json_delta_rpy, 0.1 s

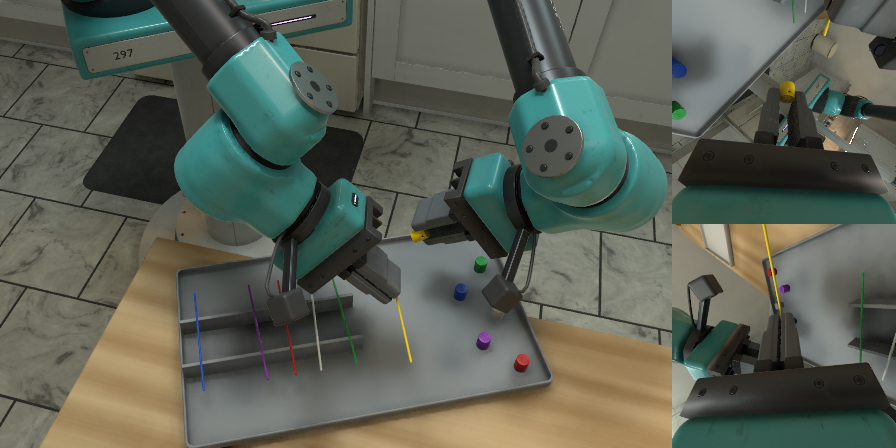R 795 22 111, 45 62 -65, -12 -68 -73, 1. L 736 102 103, -51 -60 -62, -35 -51 78, 13. Camera 1149 -159 659, -61 22 -76, 34 94 0

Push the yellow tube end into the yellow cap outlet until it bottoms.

{"right": {"position": {"x": 3.4, "y": 7.0, "z": 2.2}, "rotation": {"roll": 1.9, "pitch": -0.8, "yaw": -0.4}, "grip": 0.00}, "left": {"position": {"x": 1.3, "y": -2.3, "z": 2.2}, "rotation": {"roll": -1.6, "pitch": 2.3, "yaw": 2.8}, "grip": 0.00}}
